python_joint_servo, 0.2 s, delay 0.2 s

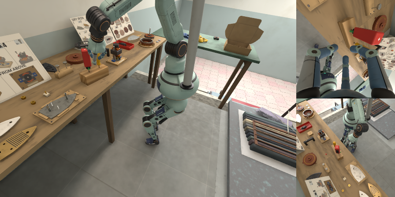R joints -39 18 92 -37 68 139, 454 210 1035, 28 -38 -88, 4 -91 41, 32, tips 0 -31 147, 19 11 147, -17 10 147. Torso joints 219. Base. Camera 193 950 1412, -7 -75 -66, -99 0 10
arm.servo_j([-0.676, 0.308, 1.610, -0.652, 1.192, 2.422])
arm.gripper.move(0.032)
arm.move_thumb(0.000, -0.031, 0.147)
arm.move_index(0.019, 0.011, 0.147)
arm.move_middle(-0.017, 0.010, 0.147)
torso.move(0.219)
base.move(0.000, 0.000, 0.000)

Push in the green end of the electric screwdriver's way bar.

arm.servo_j([-0.694, 0.609, 1.446, -0.887, 1.318, 2.497])
arm.gripper.move(0.017)
arm.move_thumb(0.000, -0.022, 0.147)
arm.move_index(0.011, 0.007, 0.147)
arm.move_middle(-0.009, 0.005, 0.147)
